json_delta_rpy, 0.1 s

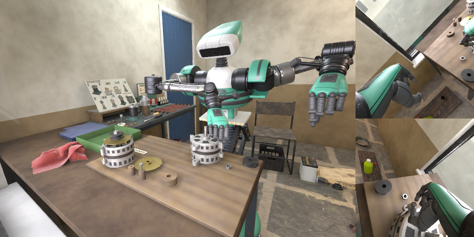R 409 137 100, -2 -1 -100, 79 61 -2, 8, tips 18 30 107, 18 63 108, 6 44 74, -10 40 66, -22 39 59. L 400 416 222, 0 1 -100, -98 21 0, 19, tips 15 -23 124, 15 -71 125, 6 -44 74, -10 -40 66, -21 -39 60. Base. Camera 1018 361 371, -79 -56 -25, -57 82 -5

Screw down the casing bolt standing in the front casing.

{"right": {"position": {"x": -0.5, "y": 0.2, "z": 0.2}, "rotation": {"roll": 0.2, "pitch": 0.2, "yaw": 9.9}}}
